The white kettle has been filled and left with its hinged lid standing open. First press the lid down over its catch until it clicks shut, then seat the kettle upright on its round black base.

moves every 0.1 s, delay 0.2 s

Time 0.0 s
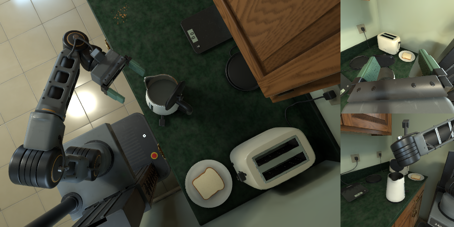C586 R475682284583509445449475418094e423652231

hold
R504501500501499500500
R510502501502496500500
R519503501505493501500
R528504501507490501500
R535505501508487501500
R539505501508485502500
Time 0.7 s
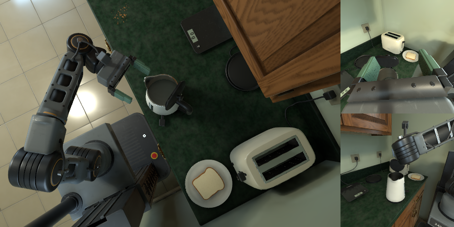C586 R481683285587512452455479413094e423652229

R540505501508484502500
R540506501508483502500
R540507501507482503500
R539506500505482503500
R537505499504482503500
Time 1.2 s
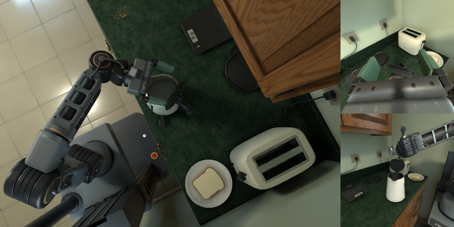C586 R502686285596521480482491402094e421651221

R535505498503482503500
R532505496502482503500
R529505495501482504460
R525504493501482504460
R521503491500481504460
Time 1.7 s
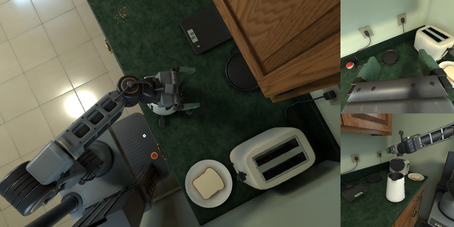C586 R521690284595527513515497401094e417652218

R515504489498482505500
R511504488497483505465
R507505487497483505500
R504507485496483506500
R500510485495484506500
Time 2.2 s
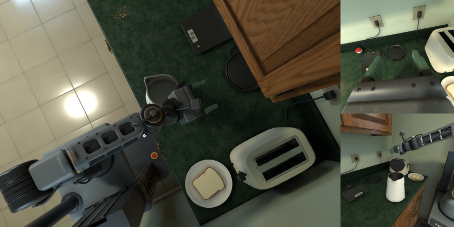C586 R530692279583536543546499411063e415652220

R497513485494484506500
R494517486493485506500
R492520485492485506500
R490521486491486506500
R490521488492487505500
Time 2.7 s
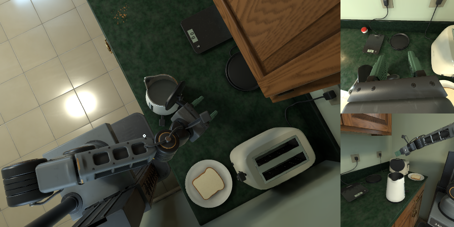C586 R529698271562550560571497429051e417652222

R491517491493490504500
R493512494495493503500
R496507497
R499503499499499500500
hold
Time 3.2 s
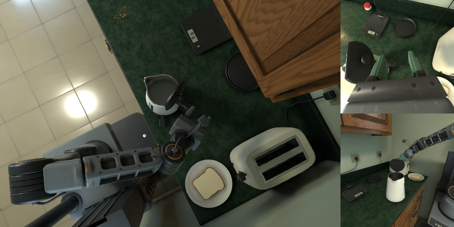C586 R524707265546561564583495445051e420651223

hold
R498501507
R496502514
R492503521
R489503525500499500500
R484502526
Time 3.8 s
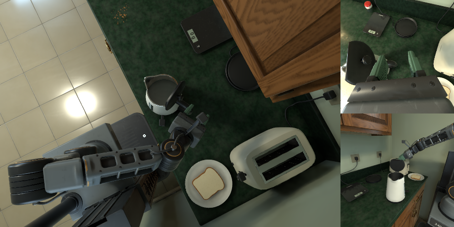C586 R523708268546561564583494445051e420651223

R480502524501499500500
R476501520
R474502519501499500500
R474501518
R474503517501499500500
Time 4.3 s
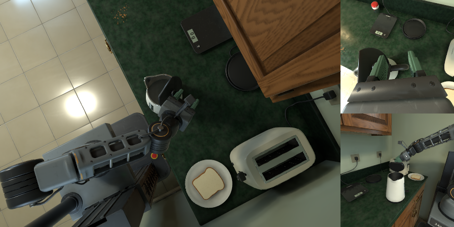C586 R514709281546561565584495446051e415652221

R477509516
R480514514500499500500
R487515509499499501500
R492513505
R497508502
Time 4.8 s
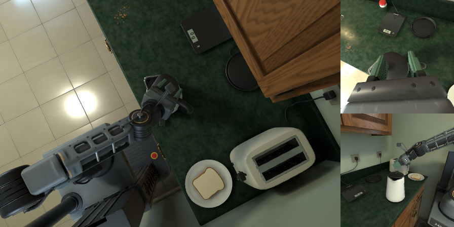C586 R501713290545560566585495447051e410653216

hold
hold
hold
R500501500
R500503500
R500505500
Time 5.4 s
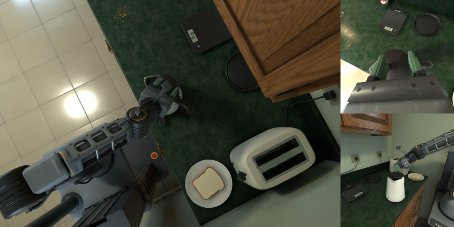C586 R499717291544561566585495448051e411652216

R500505501
R500507501
R500500500
hold
hold
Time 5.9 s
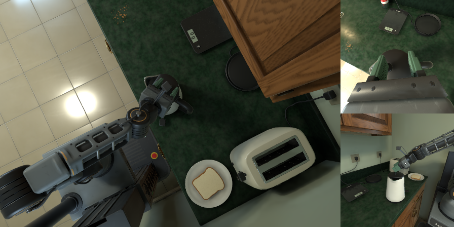C586 R499718291544561566585496447050e411652216

hold
hold
hold
R503497495
R506493487500500499500
R511492477
